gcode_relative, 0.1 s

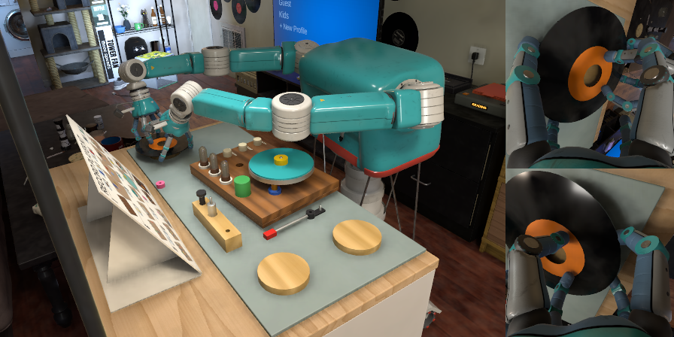R 634 -254 43, -9 27 -96, -43 -88 -20, 67, tips 0 -40 123, 41 0 123, 0 41 123, -39 0 123. L 606 -175 67, 23 -63 -75, 84 -25 47, 126, tips 0 73 123, 75 0 122, 0 -74 122, -72 0 123. Base. Camera 790 979 584, -32 -81 -49, -92 40 -6

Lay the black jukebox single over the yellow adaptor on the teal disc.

T1 G91 G1 X-0.7 Y1.8 Z17.7 A0.0 B0.0 C0.0 S63.9
T1 M100 (middle) 0.0 -1.2 0.1
T2 G91 G1 X-1.0 Y1.7 Z17.2
T2 M100 (index) -1.0 0.0 0.4
